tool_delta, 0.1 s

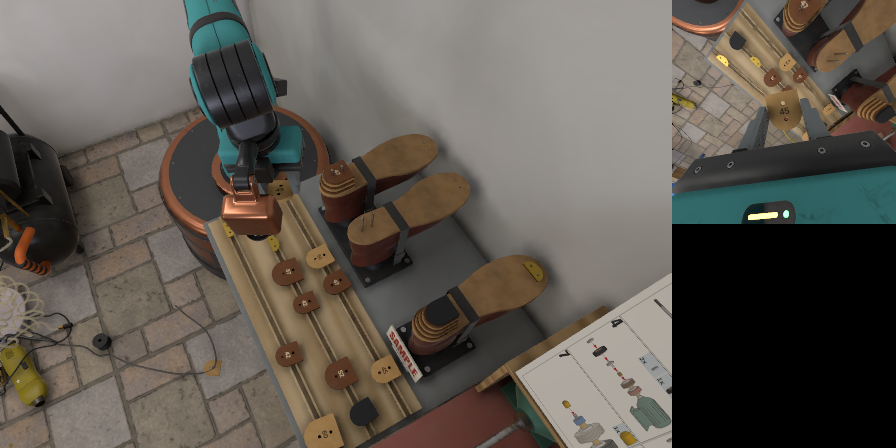R -94 605 425, 12 99 5, 99 -11 -6, 45. Camera 1707, 0 86 50, 100 0 0

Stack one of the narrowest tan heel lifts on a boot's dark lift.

R540524502493507541497
